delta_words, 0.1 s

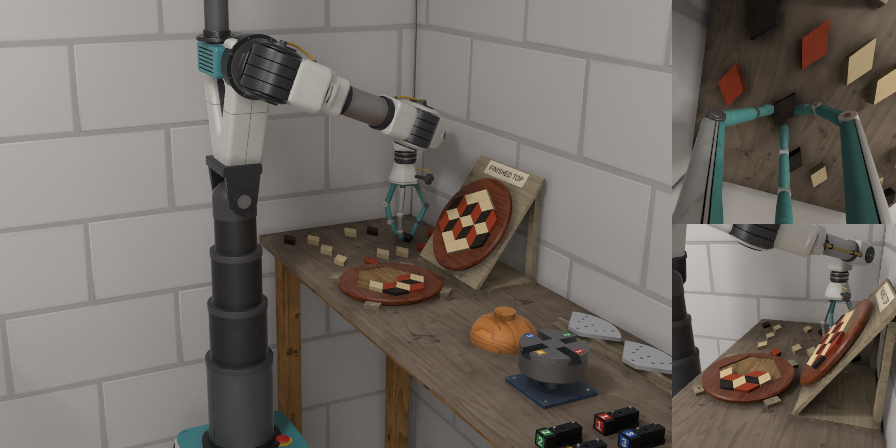R 184 781 2365, 0 100 0, -96 0 -29, 31, tips 0 -23 199, 19 13 199, -17 10 198. Base. Camera 1596, 0 30 95, 100 0 0

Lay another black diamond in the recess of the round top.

R up 19 near 1 tipaway 0 close 16t500503499i496496499m502499500 B500500500
